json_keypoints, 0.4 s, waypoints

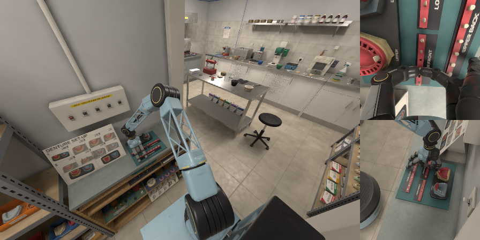R 767 97 19, 0 0 -100, -100 -8 0, 0, tips 0 -13 158, 30 118 163, 0 9 159, -30 118 163. Camera 10 155 915, 63 -44 -64, -57 -82 0
{"arm": {"points": [766.9, 97.2, 139.0, 777.0, 97.5, 19.0, 757.1, 95.8, 19.0], "thumb": [0.0, -12.6, 157.6], "index": [30.3, 118.2, 162.6], "middle": [0.0, 8.9, 159.4], "ring": [-30.3, 118.1, 162.5]}}

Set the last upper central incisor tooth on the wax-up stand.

{"arm": {"points": [767.5, 97.8, 139.5, 777.5, 98.1, 19.5, 757.5, 96.6, 19.5], "thumb": [0.0, -5.6, 153.7], "index": [30.3, 105.4, 171.1], "middle": [0.0, -0.1, 154.2], "ring": [-30.3, 105.1, 171.2]}}
